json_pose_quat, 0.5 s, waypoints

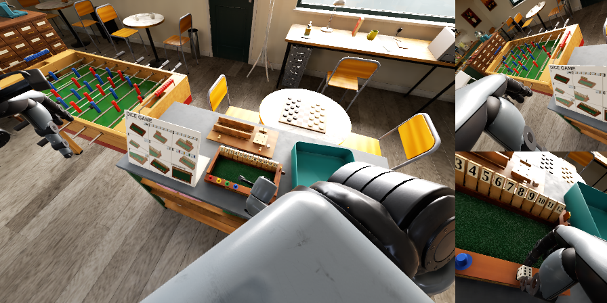R 283 -320 58, 4 22 -97, 31 -93 -20, 4, tips 17 32 123, 25 60 124, 6 45 64, -14 43 57. L 516 123 522, 0 0 -100, -100 0 0, 96, tips 17 13 122, 29 -106 123, 6 -107 125, -18 -107 121. Base. Head -34 54. Camera 110 -41 792, 49 -33 -81, -56 -83 0
{"right": {"position": [0.283, -0.320, 0.058], "rotation": [0.106, -0.982, -0.151, -0.039], "gripper": 0.004, "thumb": [0.017, 0.032, 0.123], "index": [0.025, 0.060, 0.124], "middle": [0.006, 0.045, 0.064], "ring": [-0.014, 0.043, 0.057]}, "left": {"position": [0.516, 0.123, 0.522], "rotation": [0.000, -0.707, 0.707, 0.000], "gripper": 0.096, "thumb": [0.017, 0.013, 0.122], "index": [0.029, -0.106, 0.123], "middle": [0.006, -0.107, 0.125], "ring": [-0.018, -0.107, 0.121]}, "base": [0.000, 0.000, 0.000], "head": [-0.594, 0.943]}

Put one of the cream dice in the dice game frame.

{"right": {"position": [0.283, -0.324, 0.055], "rotation": [0.081, -0.985, -0.151, -0.028], "gripper": 0.000, "thumb": [0.020, 0.044, 0.120], "index": [0.024, 0.049, 0.120], "ring": [-0.013, 0.043, 0.057]}}
